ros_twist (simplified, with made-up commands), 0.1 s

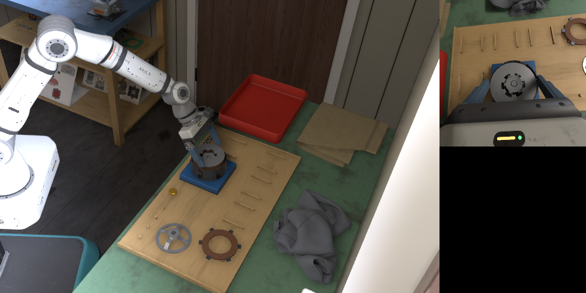R 695 73 108, 48 -23 -85, -45 -89 -1, 104. Base. Camera 683 -1056 1188, 3 73 -68, 100 1 5

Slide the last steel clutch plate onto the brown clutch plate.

twist: {linear: {x: 0.018, y: -0.014, z: -0.020}, angular: {x: 0.00, y: 0.00, z: 0.00}}
gripper: {position: 0.100}
cmd_vel: {linear: {x: 0.000, y: 0.000}, angular: {z: 0.00}}
